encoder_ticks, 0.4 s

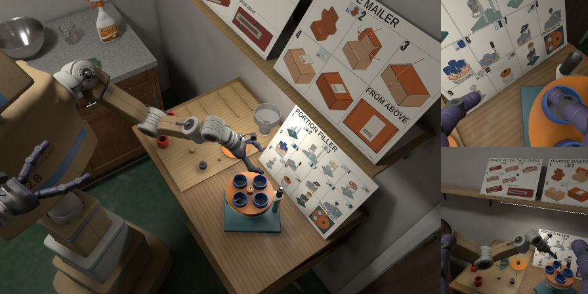R joints 81 42 -28 138 -51 4 -148, 283 -26 603, 18 98 -7, 98 -17 1, 126, tips 0 -74 146, 0 74 147. L joints 36 16 -5 85 8 -78 107, 608 425 221, 64 29 -71, 41 -91 1, 77, tips 0 47 146, 0 -46 146. Torso joints 680. Base. Camera 799 -250 1289, -26 51 -82, 89 46 0
2969,2524,1731,3624,1468,2094,359,126,0,-74,146,0,74,147,2453,2226,1990,3012,2143,1157,3263,77,0,47,146,0,-46,146,680,0,0,2048

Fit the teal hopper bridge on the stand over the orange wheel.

2969,2524,1730,3623,1468,2094,358,126,0,-74,146,0,74,147,2297,2284,2064,3209,2197,1054,3256,77,0,47,146,0,-47,146,680,0,0,2048
